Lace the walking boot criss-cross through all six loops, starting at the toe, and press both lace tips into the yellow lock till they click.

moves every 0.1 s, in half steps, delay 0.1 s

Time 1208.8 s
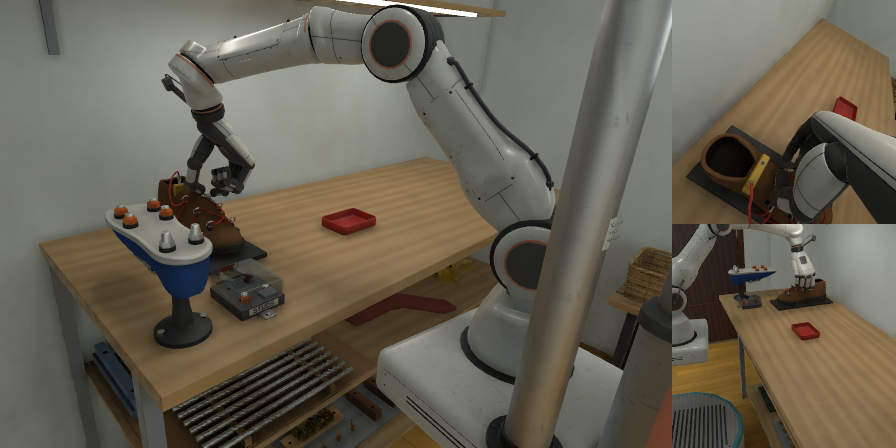C522 R432589498465593487564533569004t525548654i525586656m509562605r486557594l470555584e526502430

hold
hold
hold
hold
hold
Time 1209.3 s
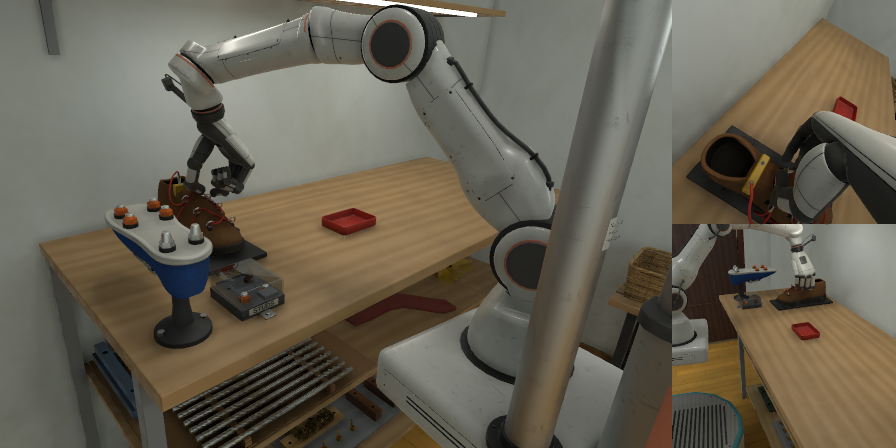C522 R432589498465593487564533569004t525548654i525586656m509562605r486557594l470555584e526502430

hold
hold
hold
hold
hold
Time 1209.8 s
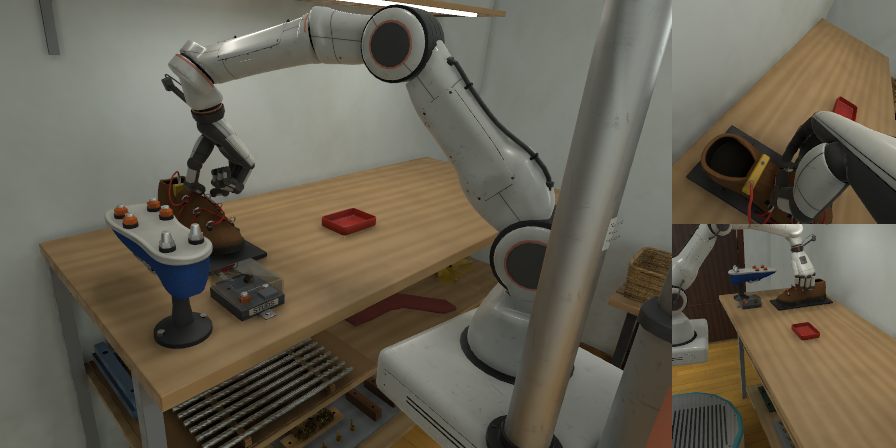C522 R432589498465593487564533569004t525548654i525586656m509562605r486557594l470555584e526502430

hold
hold
hold
hold
hold
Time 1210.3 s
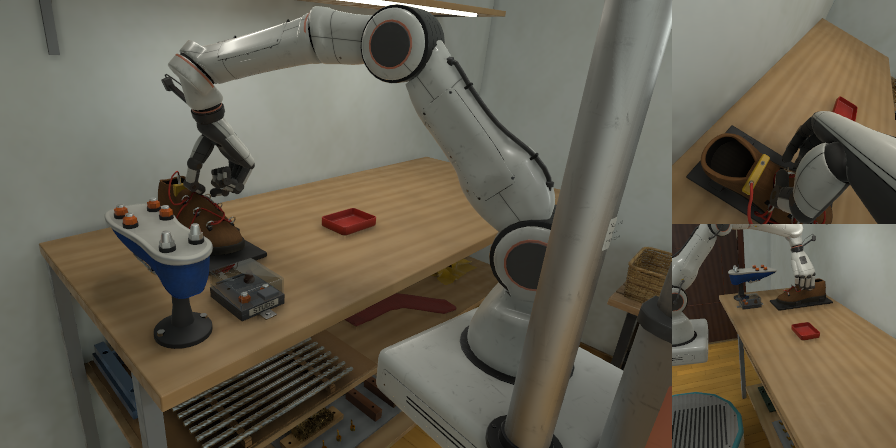C522 R432589498465593487564533569004t525548654i525586656m509562605r486557594l470555584e526502430

hold
hold
hold
hold
hold
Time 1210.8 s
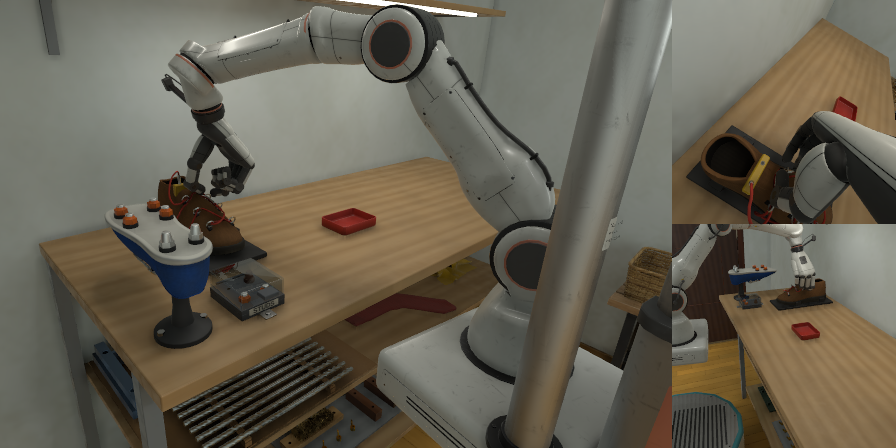C522 R432589498465593487564533569004t525548655i525586656m509562605r486557594l470555584e526502430

hold
R503494500
R503492500
R508488500501496501500
R513488502503490506500
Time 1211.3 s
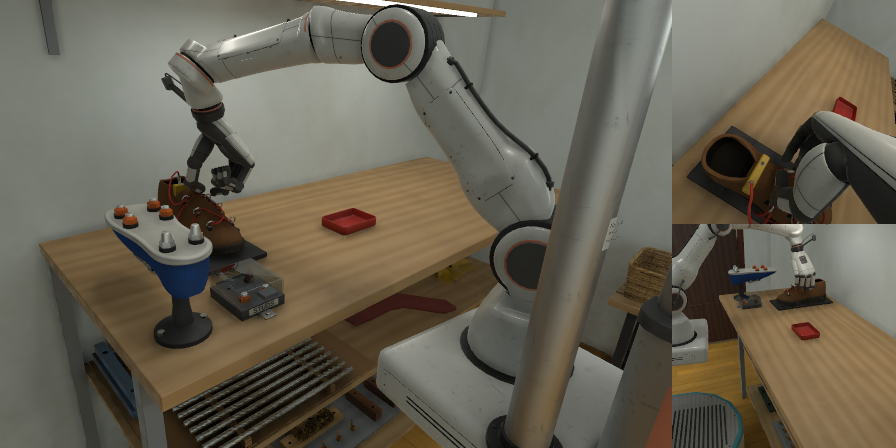C522 R432588498465593487564533569004t525548655i525586656m509562605r486557594l470555584e527501429

R518492502502482511500
R523498501502474514500
R523502498503470516500
R523504498503468516500
R517506495503470516500
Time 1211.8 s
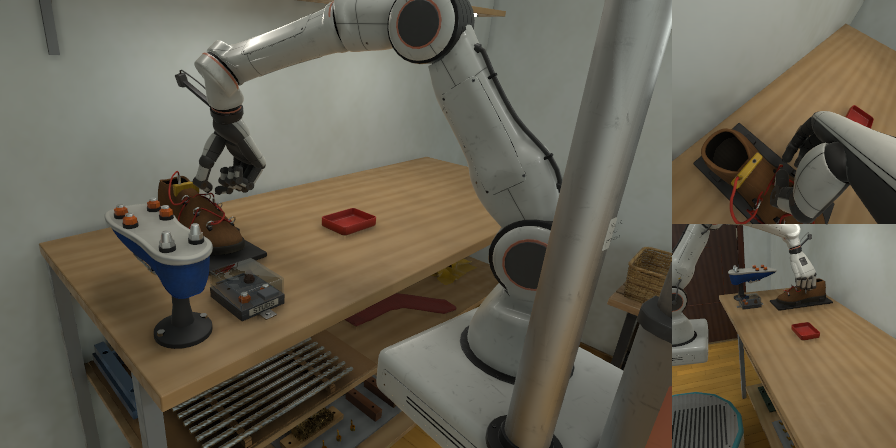C522 R436588498459589481543538582004t525548655i525586656m509562605r486557594l470555584e539493426

R513506494504476513500
R509506492502484509500
R506504495501490507500
hold
R504498499500498500500
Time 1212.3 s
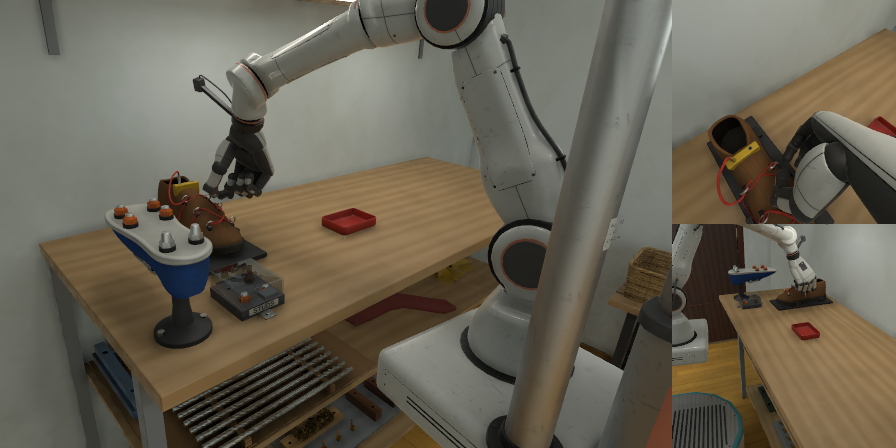C522 R438589496455585474525539589004t525548655i525586656m509562605r486557594l470555584e544490425

hold
hold
hold
hold
hold
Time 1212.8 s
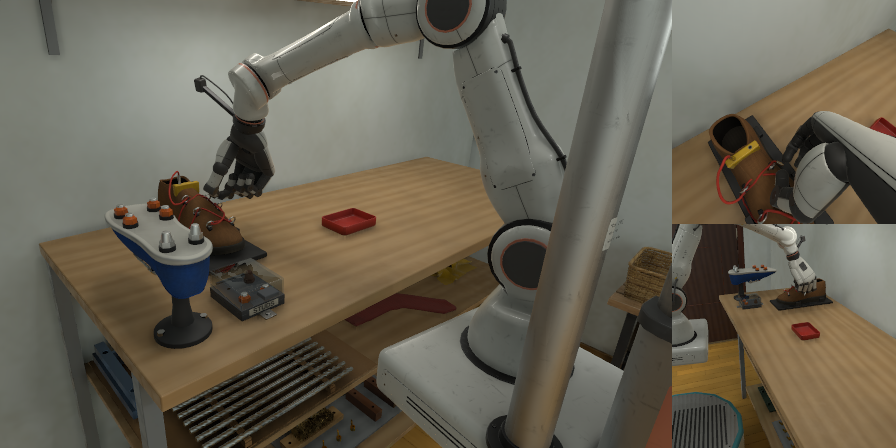C522 R438589496455586474524539589004t525548655i525586656m509562605r486557594l470555584e544490425

hold
hold
hold
hold
hold
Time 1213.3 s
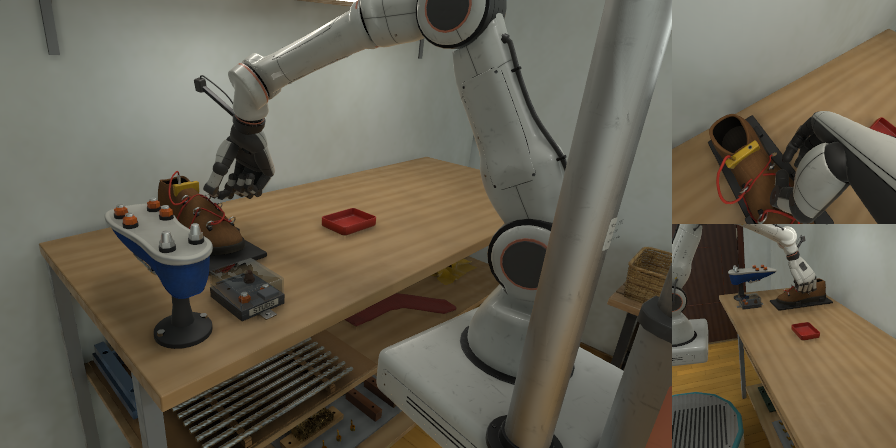C522 R438589496455586474524539589004t525548655i525586656m509562605r486557594l470555584e544490425

hold
hold
hold
hold
hold
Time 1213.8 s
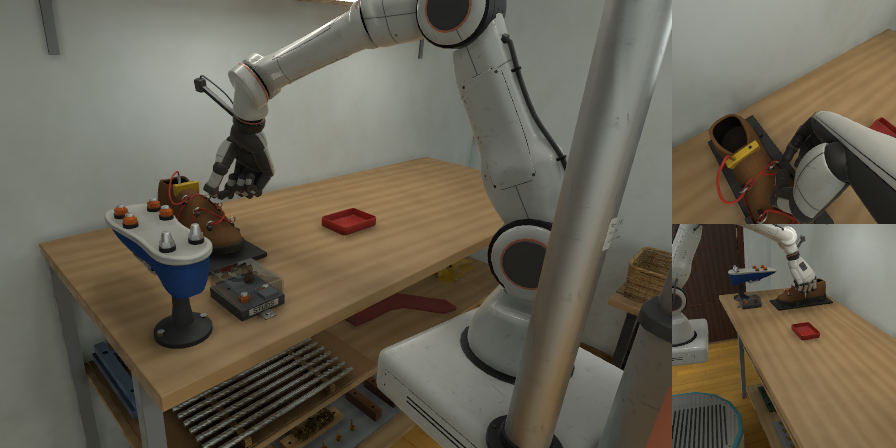C522 R438589496455586474524539589004t525548655i525586656m509562605r486557594l470555584e544490425

hold
hold
hold
hold
hold
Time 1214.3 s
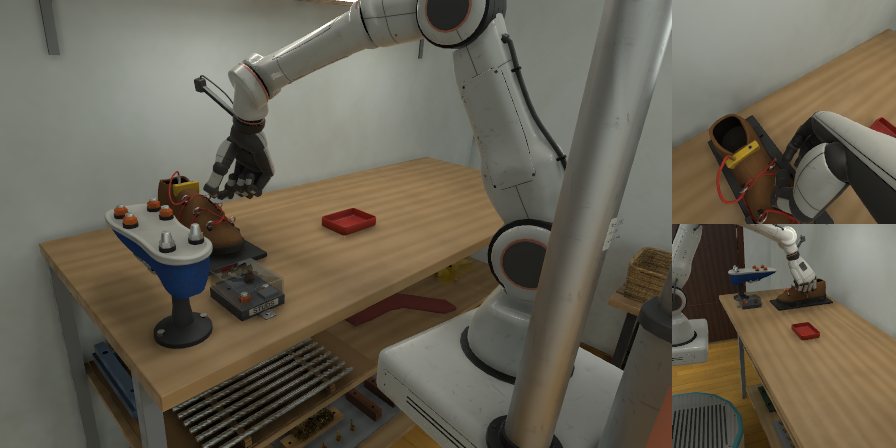C522 R438589496455586474524539589004t525548655i525586656m509562605r486557594l470555584e544490425

hold
hold
hold
hold
hold
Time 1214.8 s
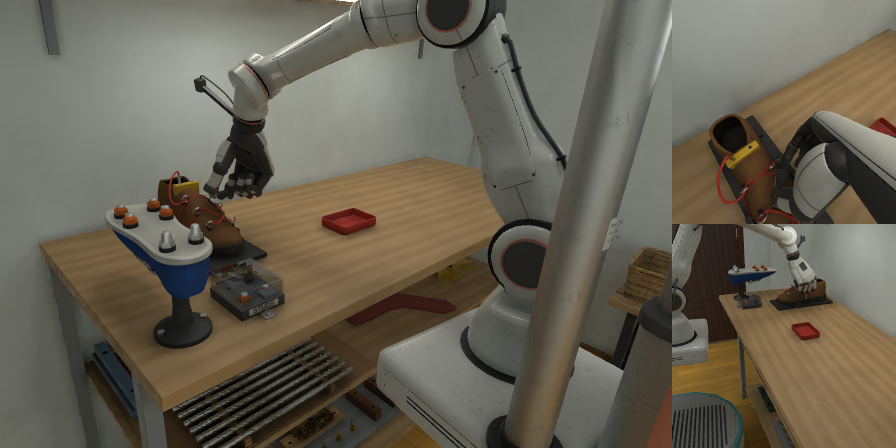C522 R438589496455586474524539589004t525548655i525586656m509562605r486557594l470555584e544490425

hold
hold
hold
hold
hold
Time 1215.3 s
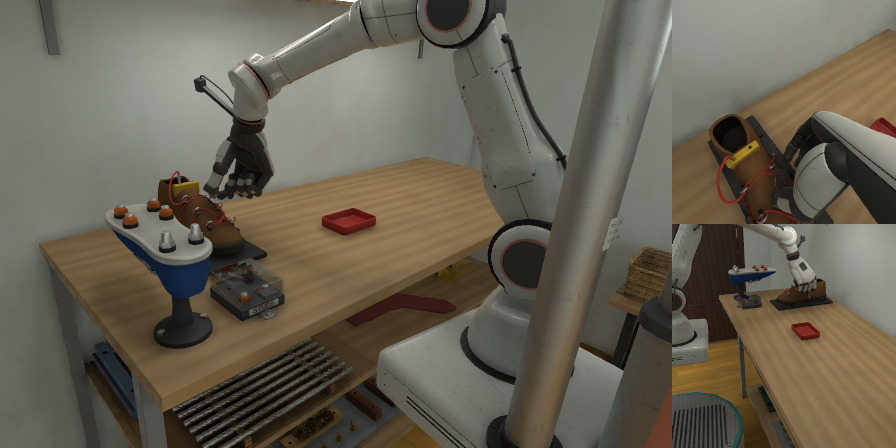C522 R438589496455586474524539589004t525548655i525586656m509562605r486557594l470555584e544490425

hold
hold
hold
hold
hold
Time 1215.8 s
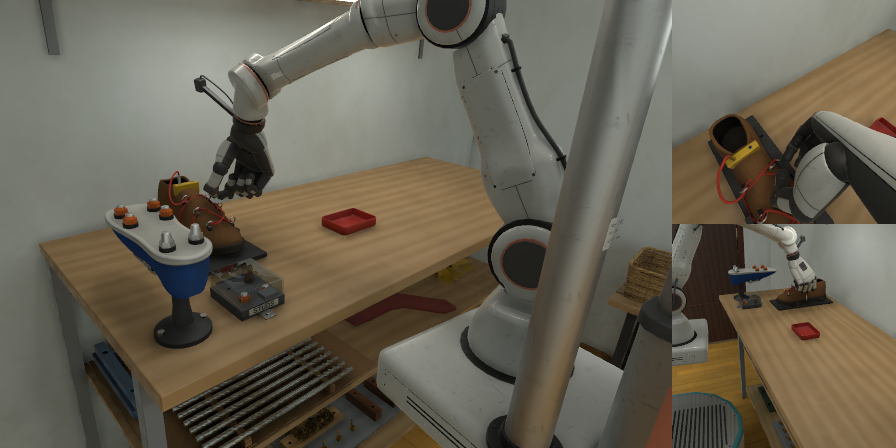C522 R438589496455586474524539589004t525548655i525586656m509562605r486557594l470555584e544490425

hold
hold
hold
hold
hold
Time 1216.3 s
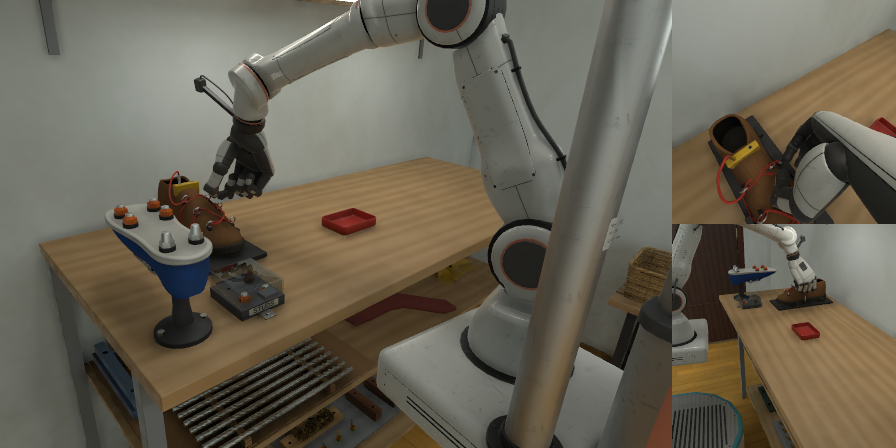C522 R438589496455586474524539589004t525548655i525586656m509562605r486557594l470555584e544490425

hold
hold
hold
hold
hold
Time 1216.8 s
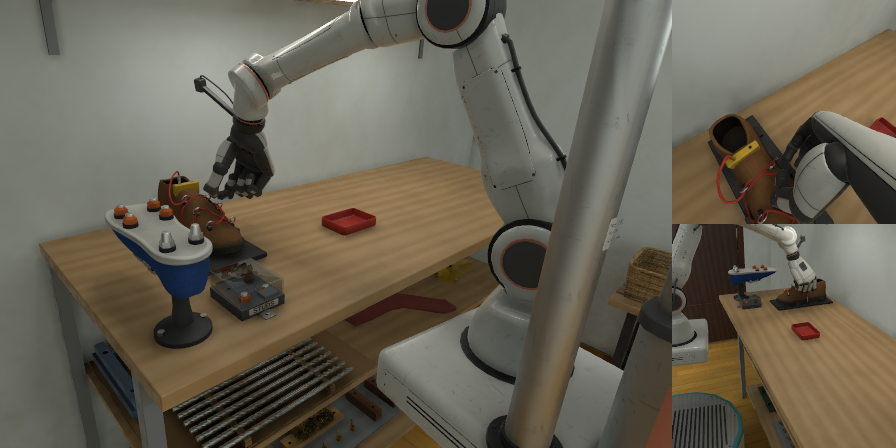C522 R438589496455586474524539589004t525548655i525586656m509562605r486557594l470555584e544490425

hold
hold
hold
hold
hold
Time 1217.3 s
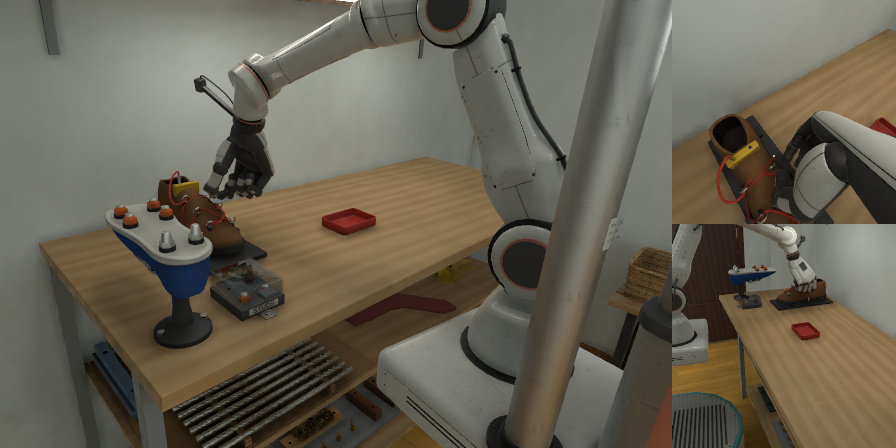C522 R438589496455586474524539589004t525548655i525586656m509562605r486557594l470555584e544490425

hold
hold
hold
hold
hold
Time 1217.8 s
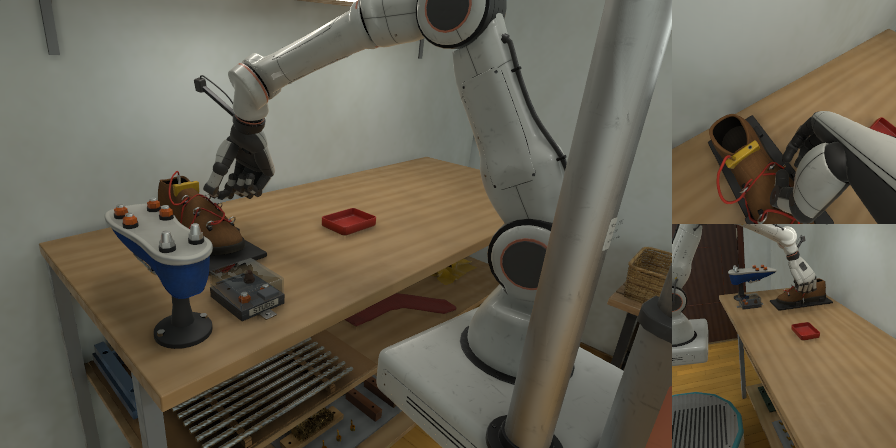C522 R438589496455586474524539589004t525548655i525586656m509562605r486557594l470555584e544490425

hold
hold
hold
hold
hold
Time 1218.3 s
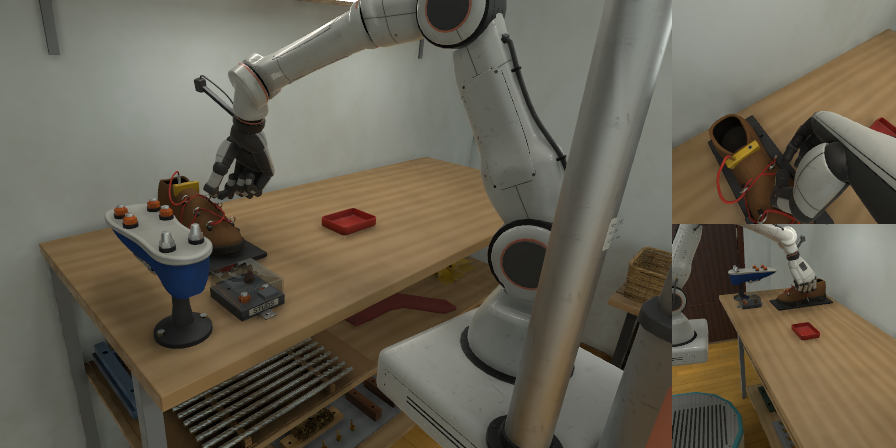C522 R438589496455586474524539589004t525548655i525586656m509562605r486557594l470555584e544490425

hold
hold
hold
hold
hold
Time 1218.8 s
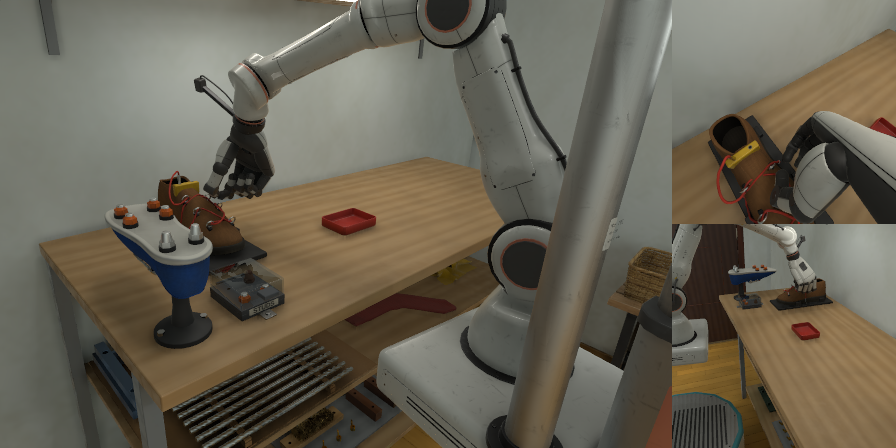C522 R438589496455586474524539589004t525548655i525586656m509562605r486557594l470555584e544490425

hold
hold
hold
hold
R504498502499496501500t500497500i500503500
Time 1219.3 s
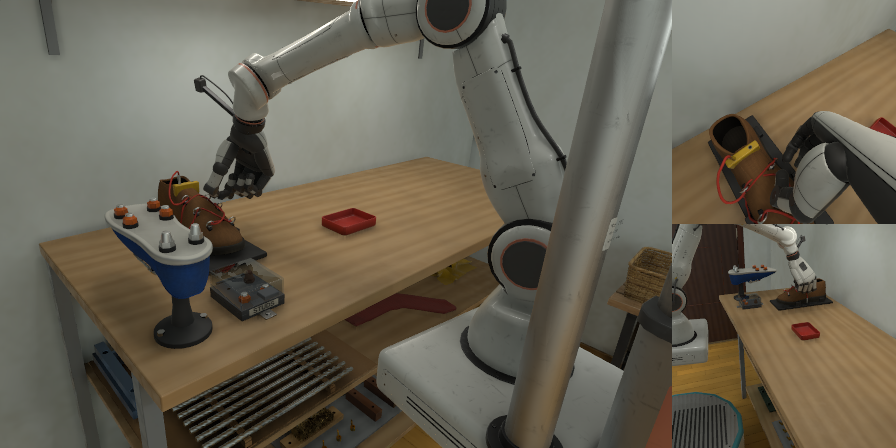C522 R438589496455586474524539589004t525548655i525586656m509562605r486557594l470555584e544490425

R504498504494490503500
R507498507490484504500
R509498510487476504500
R512496513487472506500
R511498515485470511500
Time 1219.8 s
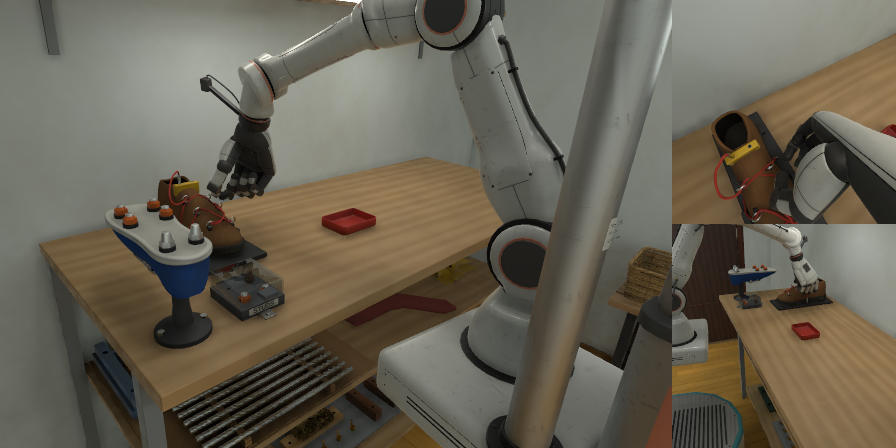C522 R439589497458582461510547588009t525545654i525589656m509562606r486557594l470555584e544491429

R511498515488468514500
R511498512491470517500
R509498510493470520500
R508500512495470521500
R505502512496472522500
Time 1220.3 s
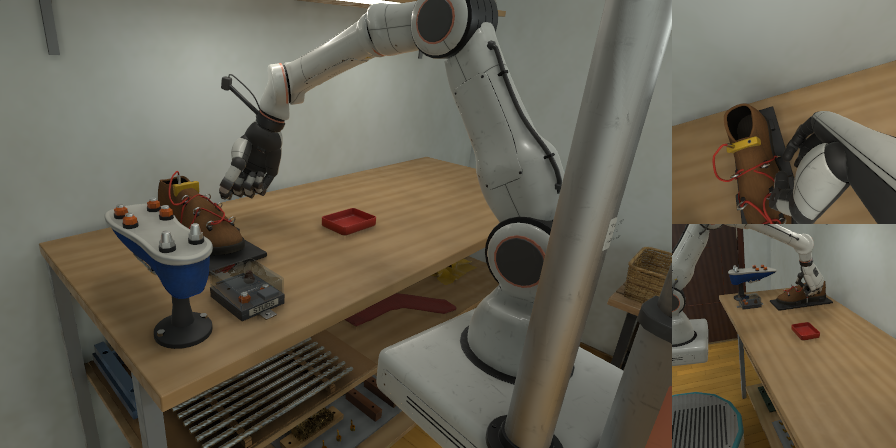C522 R441589499462573442478553582009t525545654i525589656m509562606r486557594l470555584e545495438

R501504510497474524500
R498506510500476527500
R498506510503476527500
R501506510504478529500
R500504508504480529500
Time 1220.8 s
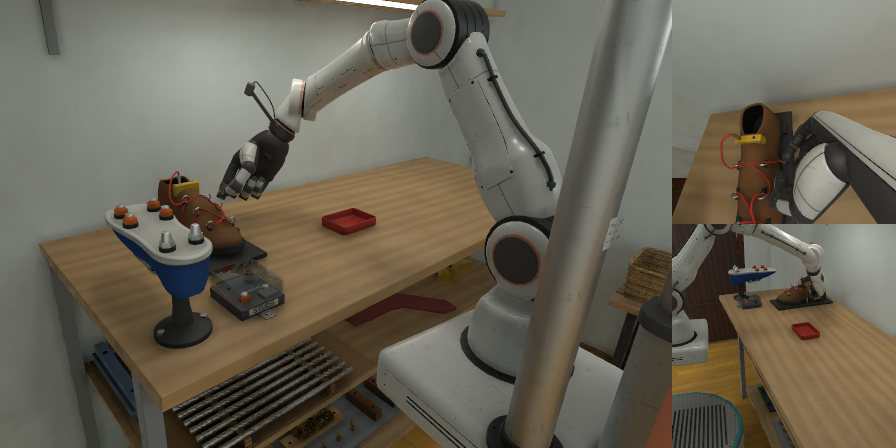C522 R441591502463565433447545572009t525545654i525589656m509562606r486557594l470555584e545499445

R500506506507482529500
R500506506511486530500
R500506506511488530500
R501506507514488530500
R503506506514490528500
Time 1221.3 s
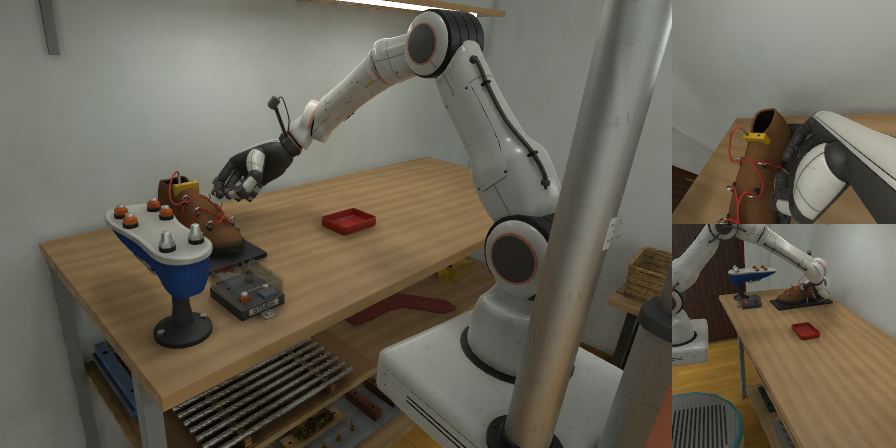C522 R439593504458561433427521565009t525545654i525589656m509562606r486557594l470555584e545503451

R501506504513494526500
R500504503510496520500
R501502501506498513500
R503500500503500506500
hold
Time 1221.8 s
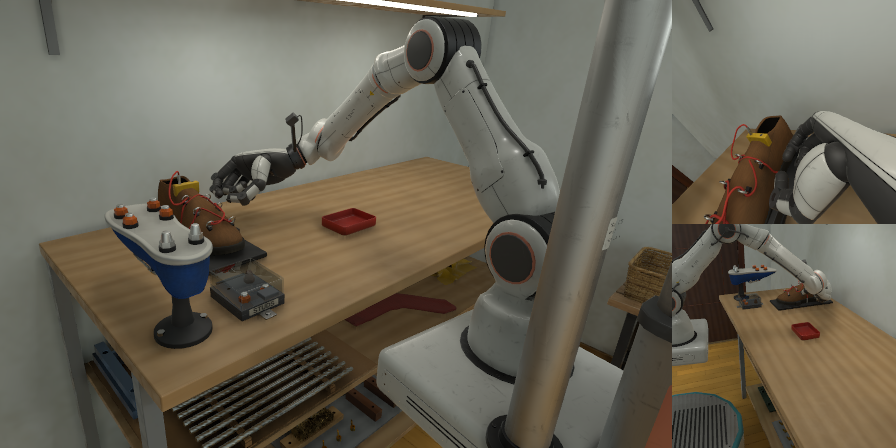C522 R439594505450559436421500562009t525545654i525589656m509562606r486557594l470555584e545504453

R501498499
hold
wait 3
R500498497
hold
hold
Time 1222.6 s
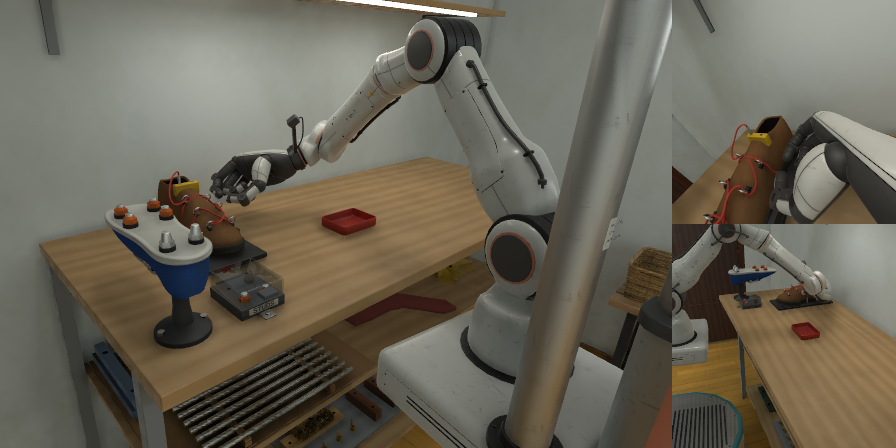C522 R439594505450559436421500562009t525545654i525589656m509562606r486557594l470555584e545504453

hold
R501502499499502501500t500503500i500499500
R501508499497504503500t500505499i500497499m500500497r500500498l500501498
R501516499496508504500t500502500i500499500m499500500r500500501l500501500
R499520499496512504500t500502499i500498499m500500498r500500499l500500499
R497522497494512505500t500498501i500500501m500500502r500500501l501500501
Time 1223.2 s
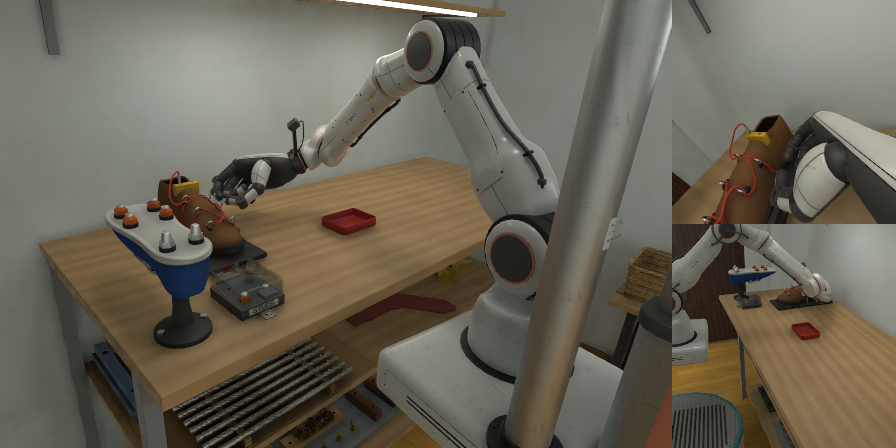C522 R438597505446556437424500565004t525549654i525587656m509562604r486557593l469556584e545504453

R499520499494512505500
R501518499496510504500
R501510499497506503500
hold
R500500500
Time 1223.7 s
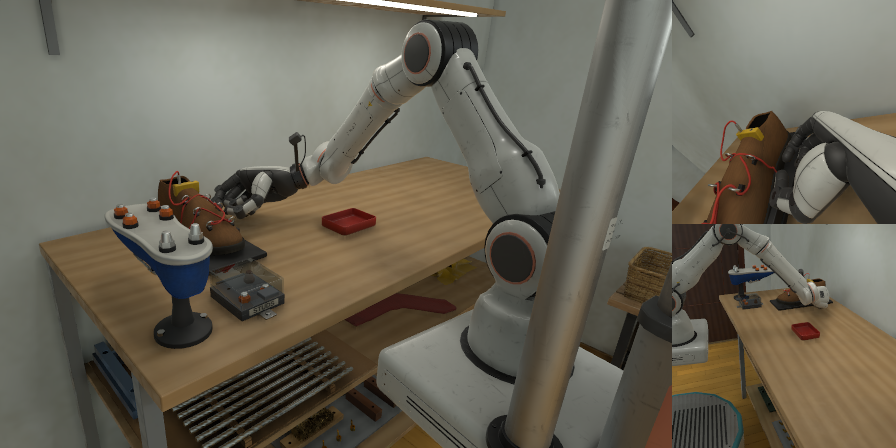C522 R437601505439552440430501571006t525547655i525587657m509562606r486557594l470556584e544505454

hold
R501498499
hold
R500498497
R499502496501502501500
R497504494503502500500
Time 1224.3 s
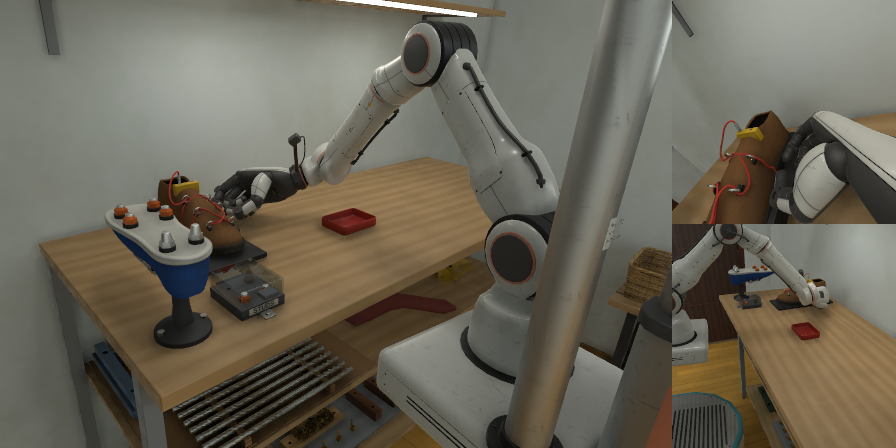C522 R437602504439552440430500572006t525547655i525587657m509562606r486557594l470556584e544505454

R497506494
R495506494501500499500
R495508494
R496504493
R499502496501502499500
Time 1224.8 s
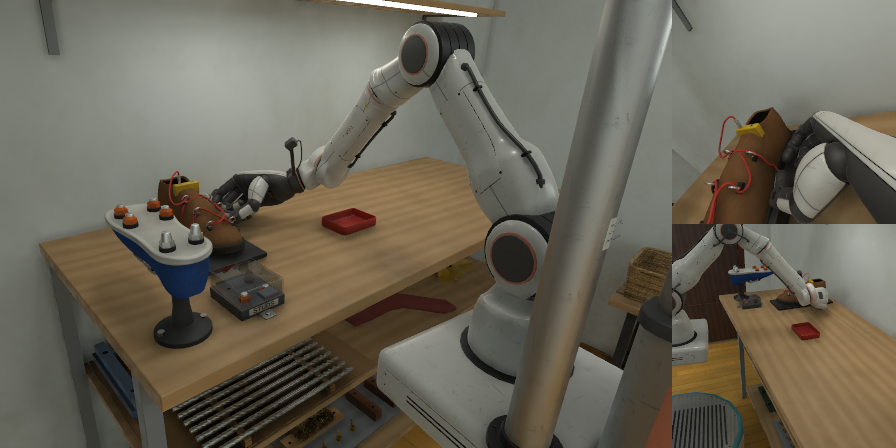C522 R435604503439553441430500572006t525547655i525587657m509562606r486557594l470556584e543506454

R500500497
R501498499500500500500
hold
hold
R501498499499500499500t500501500
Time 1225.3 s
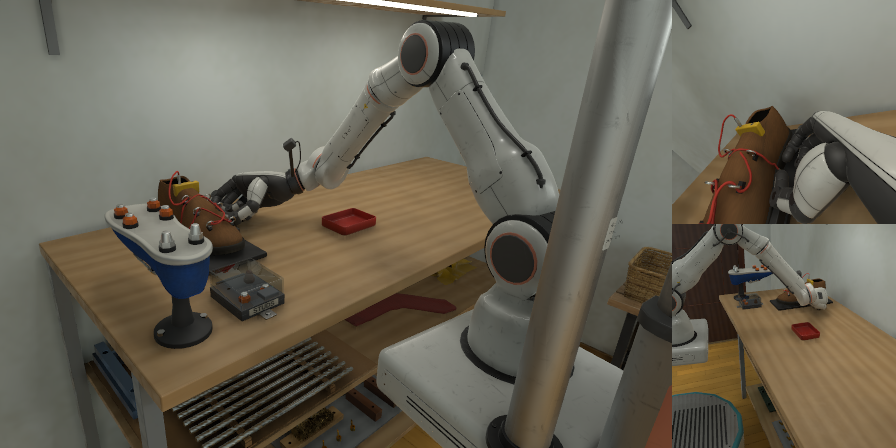C522 R435604503439554442431500572006t525547655i525587657m509562606r486557594l470556584e543505453

R500500497500502497500t500503499i500497499m500500498r500500499l500500499
R497500494500504494500t500501500i500498500m499500500r500499500l500500501
R496500493499504493500t500502499i500498499m500500499r500500499l500499500
R497500494498504491500t500499500m500500501r500500501l500500501
R497504494498504491500
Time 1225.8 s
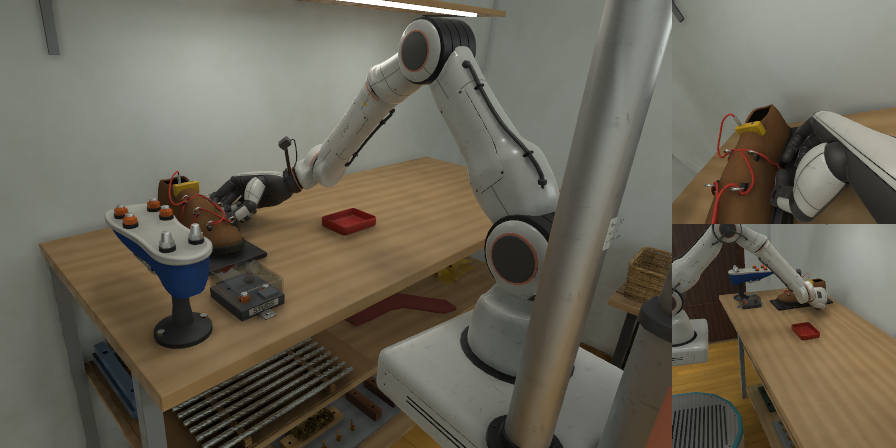C522 R434605502441556442433505574003t525549654i525585656m509561605r486557593l470555584e543504451

R496502496499502493500
R499500496499502496500
R501498499
hold
hold
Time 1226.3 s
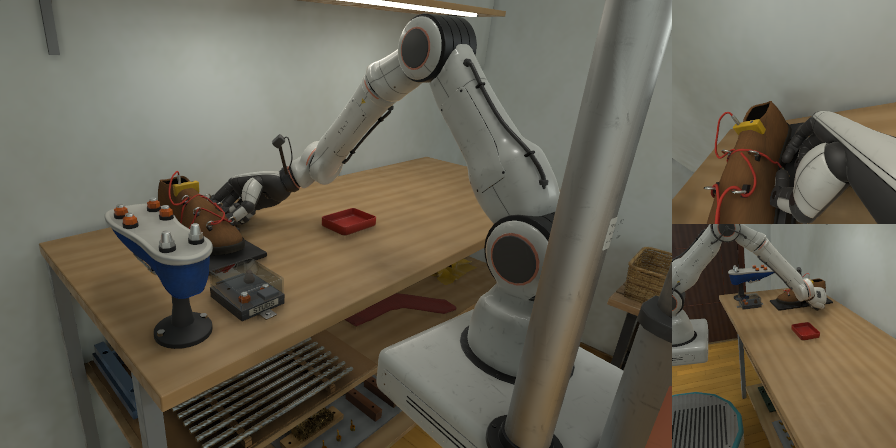C522 R434606502442558443435508575004t525548654i525585656m509561605r486557594l470556585e542503450

Rt500505500i500496500
hold
Ri500496500
Rt500503500i501495500
Rt500503500
Rt500503500i501495500
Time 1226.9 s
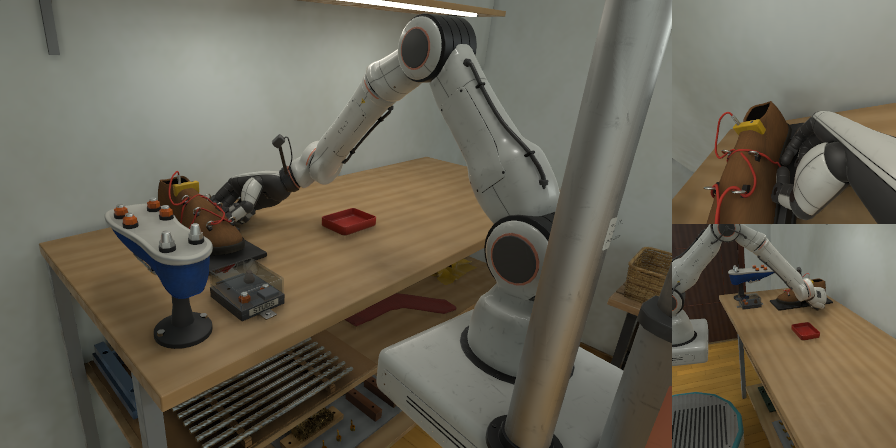C522 R434606502442558443435508575000t525554654i526579657m509561605r486557594l470556585e542503450

Rt500503500i500495500
Rt500504500
R501496499t500500499i500499499
R501496499t501502498i501498498m500500498r500500497l501500497
R503492500t501503498i501497498m500500495r500500496l501500496
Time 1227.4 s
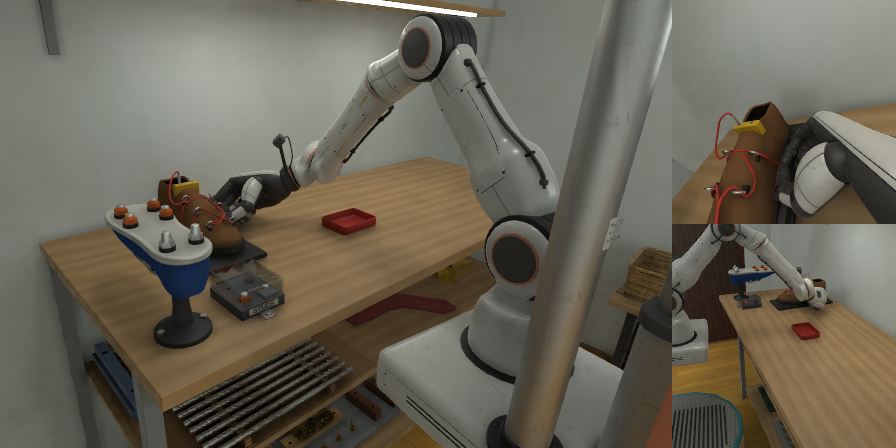C522 R434605502442558443435508575000t524555654i527576656m509561605r486557593l470556584e542503450

R504486502t500502499i500498499r500500496
R506482503m500500495r500500496l500500496
R507480505m500500496r500501496l500501497
R508476506m500501497
R508476506i500499500r500502498l500501499
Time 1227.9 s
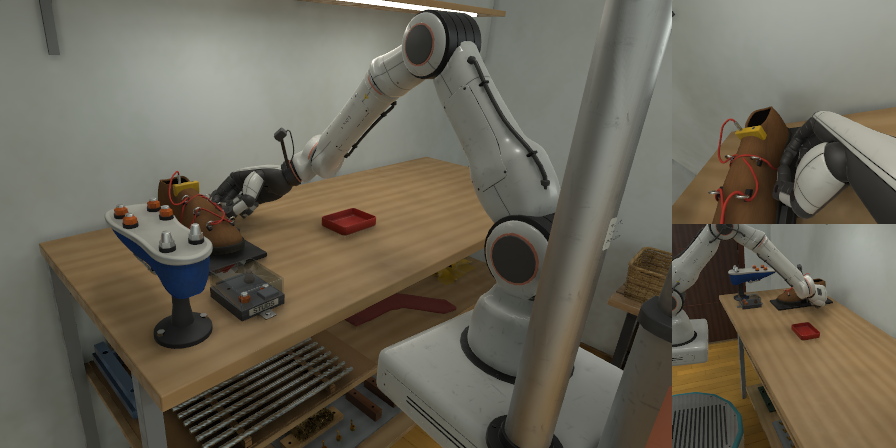C522 R435601503441558443435508575000t525556654i527575656m509562597r486558587l470557578e544501449

R507478505t500502499i500498499m500500498r499501498l500501499
R506484503m500500498r499501498l500501498
R503490500t500503499i500498499m500500497r500501497l501501498
Rt500501500i500499500m500500499r500501498l501500499
Rm500500501r500501500l501499500
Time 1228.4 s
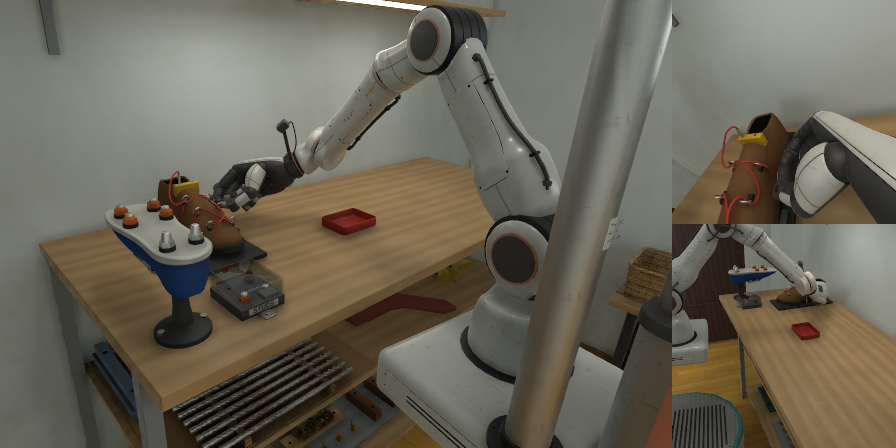C522 R436598504442558443435508575000t524557654i527575656m509562594r486559584l470558576e545500448

Rr500500501l500499501
R503498500m500500502r500500502
Rl501500501
Rr500500501l501500501
R503498500
hold
R503498500
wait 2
R501500499i500500499m500500501r500499501
